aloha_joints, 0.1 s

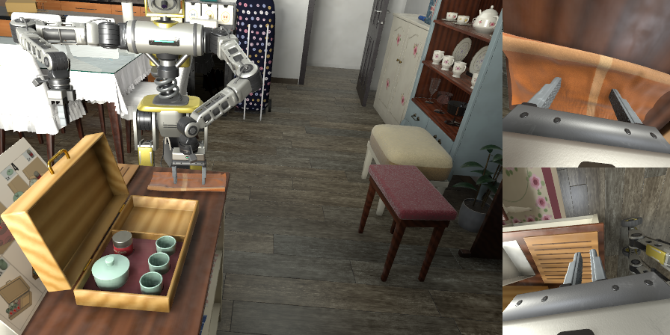R joints 107 81 -117 126 -98 76 -45, 350 -331 182, 10 0 -99, -99 0 -10, 16. L joints 76 23 -110 79 -98 63 -121, 467 114 14, 0 0 -100, -2 -100 0, 90. Torso joints 476. Base. Camera 1645 204 726, -87 10 -48, 8 100 6
[1.335, 0.407, -1.928, 1.372, -1.717, 1.093, -2.119, 0.82, 1.868, 1.419, -2.041, 2.196, -1.715, 1.331, -0.780, 0.14, 0.476, 0.000, 0.000, 0.000]

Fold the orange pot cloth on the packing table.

[1.339, 0.401, -1.932, 1.377, -1.720, 1.105, -2.105, 0.82, 1.869, 1.418, -2.040, 2.195, -1.713, 1.333, -0.781, 0.14, 0.475, 0.000, 0.000, 0.000]
